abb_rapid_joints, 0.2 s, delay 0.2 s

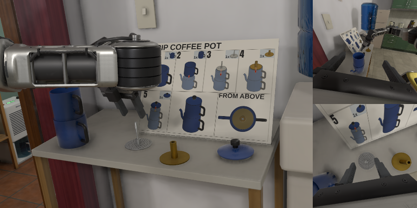R joints 66 78 -71 120 -118 77 62, 438 -360 105, 39 -13 -91, -31 -95 0, 55. L joints 43 33 -13 117 -74 76 -36, 394 66 332, 6 -97 -24, -99 -1 -17, 110. Torso joints 418. Camera -447 -728 418, 91 30 -30, 28 -95 -11
T_ROB_R: MoveAbsJ [66.5,77.5,-71.3,119.7,-117.7,77.0,62.3], vmax, fine, tool0;
T_ROB_R: g_MoveTo 55.2;
T_ROB_L: MoveAbsJ [42.9,33.0,-13.1,117.3,-73.9,76.0,-35.9], vmax, fine, tool0;
T_ROB_L: g_MoveTo 110.0;
Set_torso [417.7];

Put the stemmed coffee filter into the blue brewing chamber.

T_ROB_R: MoveAbsJ [64.9,77.0,-72.1,118.8,-119.4,75.3,62.7], vmax, fine, tool0;
